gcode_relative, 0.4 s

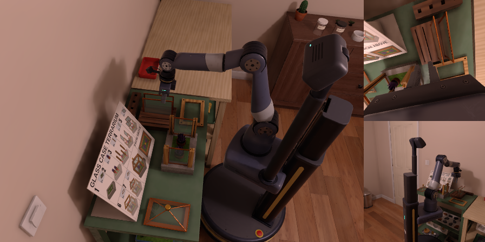R 520 163 207, 8 6 -100, 44 -90 -2, 22. Base. Camera 8 924 1143, 30 -57 -77, -85 -52 5

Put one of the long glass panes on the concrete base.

G91 G1 X60.8 Y-53.7 Z-30.9 A-1.8 B4.5 C0.0 S21.6
